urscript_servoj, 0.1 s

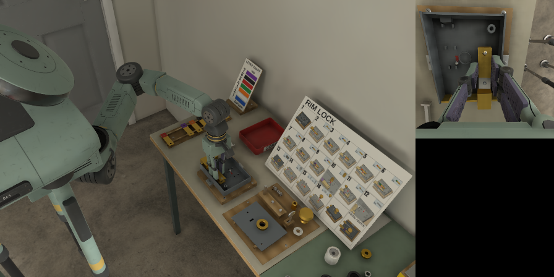R joints -43 99 80 123 73 87 15, 585 -159 58, -7 -12 -99, -99 10 5, 21. Torso joints 546. Base. Camera 21 -814 1106, 43 55 -72, 77 -63 -1
servoj([-0.7567, 1.7210, 1.4037, 2.1440, 1.2694, 1.5205, 0.2629])
rq_move(210)
set_torso([0.546])
set_base([0.000, 0.000, 0.0000])

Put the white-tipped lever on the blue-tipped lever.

servoj([-0.7574, 1.7152, 1.4141, 2.1479, 1.2799, 1.5137, 0.2625])
rq_move(229)
